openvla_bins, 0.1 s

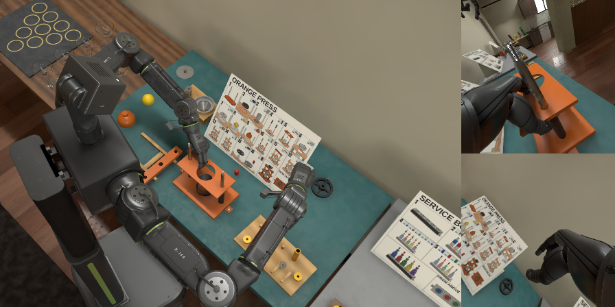R 201 68 1427, 12 14 98, 37 -93 9, 19, tips 12 18 104, 13 61 105, 5 36 62, -8 33 56, -18 33 50. L -132 29 1730, -19 75 64, -70 -56 45, 49, tips 12 -9 104, 20 -76 106, 4 -66 105, -8 -36 47, -18 -35 43. Base. Camera 1622, 5 -52 -85

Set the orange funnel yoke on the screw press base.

128 128 128 128 128 128 59 128 128 128 128 128 128 128 128 128 128 128 128 128 128 128 128 128 128 128 128 128 109 128 128 128 128 128 128 128 128 128 128 128 128 128 128 128 128 128 128
